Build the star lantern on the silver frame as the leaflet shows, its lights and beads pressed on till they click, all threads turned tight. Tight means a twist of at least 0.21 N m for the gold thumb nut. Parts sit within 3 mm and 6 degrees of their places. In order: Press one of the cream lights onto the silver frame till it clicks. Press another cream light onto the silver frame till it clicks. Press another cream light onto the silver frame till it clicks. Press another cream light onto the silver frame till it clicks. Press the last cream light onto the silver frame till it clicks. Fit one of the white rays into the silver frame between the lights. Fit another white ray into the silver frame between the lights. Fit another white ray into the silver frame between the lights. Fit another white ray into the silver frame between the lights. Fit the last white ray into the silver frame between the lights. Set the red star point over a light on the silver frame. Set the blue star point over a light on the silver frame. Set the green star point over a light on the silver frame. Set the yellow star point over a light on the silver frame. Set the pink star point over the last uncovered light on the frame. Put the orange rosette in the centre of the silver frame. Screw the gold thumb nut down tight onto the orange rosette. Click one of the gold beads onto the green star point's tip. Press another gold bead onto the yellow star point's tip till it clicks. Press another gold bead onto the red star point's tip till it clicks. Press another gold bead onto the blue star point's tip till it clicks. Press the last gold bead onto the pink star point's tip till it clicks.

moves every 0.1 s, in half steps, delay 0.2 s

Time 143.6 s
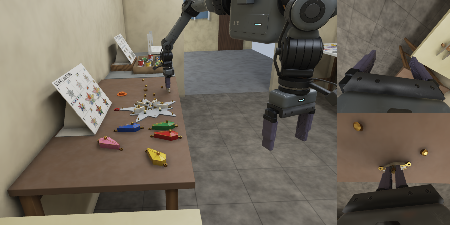C523 R493627668500600500477500597012e535497647 L568576382500600500407500463094e631469374

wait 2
R500486500
R499468496
R495442483
R491426459
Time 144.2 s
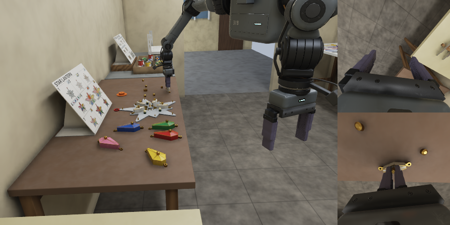C523 R493624668500600500477500597011e538496648 L568576381500600500407500463094e631469374

R485434426500498498500
R477452394
R474476379500498498500
R474494377500496500500
